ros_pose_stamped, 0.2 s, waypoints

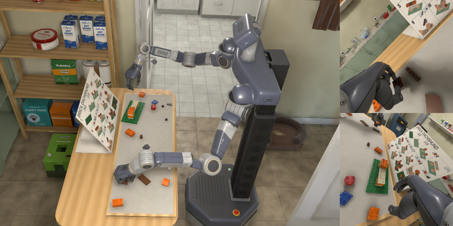R 617 -235 969, 0 0 -100, 59 80 0, 42, tips 15 18 124, 24 75 126, 7 75 126, -10 40 66, -21 39 59. L 610 424 905, 0 0 -100, -98 20 0, 8, tips 18 -31 106, 18 -62 108, 6 -45 63, -10 -42 56, -22 -42 51. Base. Camera 439 1408 2253, -2 -74 -67, -100 -1 4
right_pose: {position: {x: 0.6167, y: -0.2349, z: 0.9685}, orientation: {x: -0.312, y: -0.950, z: -0.002, w: 0.002}}
right_gripper: {position: 0.0423}
right_thumb: {thumb_x: 0.0148, thumb_y: 0.0180, thumb_z: 0.1241}
right_index: {index_x: 0.0235, index_y: 0.0753, index_z: 0.1256}
right_middle: {middle_x: 0.0067, middle_y: 0.0753, middle_z: 0.1256}
right_ring: {ring_x: -0.0097, ring_y: 0.0400, ring_z: 0.0657}
right_little: {little_x: -0.0215, little_y: 0.0387, little_z: 0.0591}
left_pose: {position: {x: 0.6103, y: 0.4239, z: 0.9049}, orientation: {x: 0.632, y: -0.775, z: 0.000, w: 0.001}}
left_gripper: {position: 0.0081}
left_thumb: {thumb_x: 0.0178, thumb_y: -0.0305, thumb_z: 0.1064}
left_index: {index_x: 0.0182, index_y: -0.0623, index_z: 0.1079}
left_middle: {middle_x: 0.0061, middle_y: -0.0449, middle_z: 0.0630}
left_ring: {ring_x: -0.0102, ring_y: -0.0419, ring_z: 0.0561}
left_little: {little_x: -0.0217, little_y: -0.0415, little_z: 0.0513}
base: {forward: 0.0000, left: 0.0000, turn_left: 0.000}

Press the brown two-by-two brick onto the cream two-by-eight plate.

right_pose: {position: {x: 0.6161, y: -0.2389, z: 0.9675}, orientation: {x: -0.303, y: -0.953, z: -0.002, w: 0.002}}
right_gripper: {position: 0.0422}
right_thumb: {thumb_x: 0.0150, thumb_y: 0.0177, thumb_z: 0.1241}
right_index: {index_x: 0.0235, index_y: 0.0754, index_z: 0.1256}
right_middle: {middle_x: 0.0066, middle_y: 0.0752, middle_z: 0.1257}
right_ring: {ring_x: -0.0097, ring_y: 0.0400, ring_z: 0.0652}
right_little: {little_x: -0.0206, little_y: 0.0388, little_z: 0.0585}
left_pose: {position: {x: 0.6101, y: 0.3889, z: 0.9290}, orientation: {x: 0.632, y: -0.775, z: 0.000, w: 0.002}}
left_gripper: {position: 0.0000}
left_thumb: {thumb_x: 0.0182, thumb_y: -0.0333, thumb_z: 0.1041}
left_index: {index_x: 0.0191, index_y: -0.0572, index_z: 0.1055}
left_middle: {middle_x: 0.0061, middle_y: -0.0455, middle_z: 0.0623}
left_ring: {ring_x: -0.0101, ring_y: -0.0434, ring_z: 0.0555}
left_little: {little_x: -0.0215, little_y: -0.0422, little_z: 0.0506}
